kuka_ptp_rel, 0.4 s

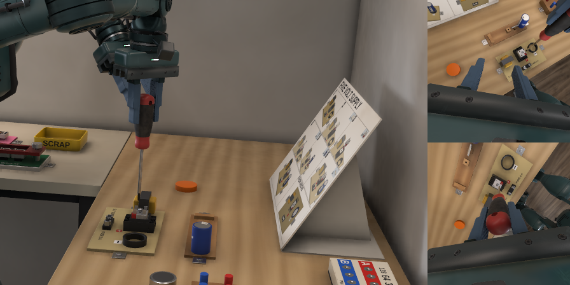R joints 114 26 -100 104 -68 85 -50, 406 -59 1048, -1 0 -100, -81 -58 0, 32. L joints 128 57 -119 137 -99 45 -138, 396 105 1049, 46 -46 -76, -71 -70 0, 50. Torso joints 381. Base. Camera 425 -1329 1346, 8 96 -26, 99 -7 7

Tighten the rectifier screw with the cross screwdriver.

R: PTP_REL {A1 -1.47, A2 0.04, A3 2.05, A4 0.04, A5 -1.33, A6 1.41, A7 -24.44}
R: GRIP(20.0)
L: PTP_REL {A1 0.11, A2 0.03, A3 0.07, A4 -0.03, A5 0.25, A6 0.06, A7 -0.14}
SET_torso({t1 -0.8})
